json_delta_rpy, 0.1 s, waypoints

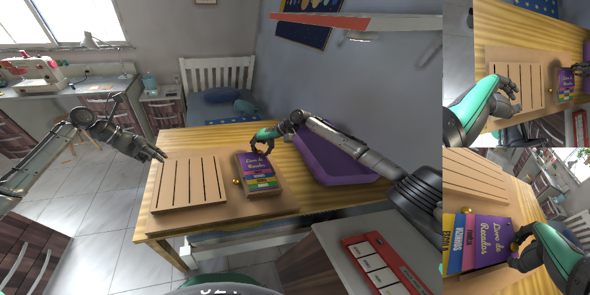R 571 -196 84, -2 -1 -100, 49 87 -1, 35, tips 15 22 125, 23 71 125, 6 72 125, -10 40 66, -22 39 59. L 451 193 188, -38 -81 -45, -67 -10 73, 21, tips 11 -37 124, 21 -80 125, 4 -67 125, -10 -40 66, -22 -39 59. Base. Head -2 41. Camera 104 -3 555, 73 -2 -69, -3 -100 0

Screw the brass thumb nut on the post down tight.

{"right": {"position": {"x": 4.1, "y": 3.7, "z": 0.6}, "rotation": {"roll": 0.1, "pitch": -0.5, "yaw": 32.4}, "thumb": {"thumb_x": 0.1, "thumb_y": 0.1, "thumb_z": 0.0}, "index": {"index_x": -0.3, "index_y": 0.4, "index_z": 0.4}, "middle": {"middle_x": 0.0, "middle_y": 0.7, "middle_z": 0.3}, "ring": {"ring_x": -0.1, "ring_y": 0.2, "ring_z": -1.7}, "little": {"little_x": 0.9, "little_y": 0.1, "little_z": 1.0}}, "left": {"position": {"x": 0.1, "y": -0.5, "z": -1.0}, "thumb": {"thumb_x": -0.1, "thumb_y": 0.0, "thumb_z": 0.0}, "index": {"index_x": -0.7, "index_y": 0.4, "index_z": 0.0}, "ring": {"ring_x": 0.0, "ring_y": -0.1, "ring_z": 0.0}, "little": {"little_x": 0.5, "little_y": 0.0, "little_z": 0.7}}, "base": {"forward": 0.3, "left": 0.0, "turn_left": 0.0}, "head": {"pan": 0.5, "tilt": -0.1}}
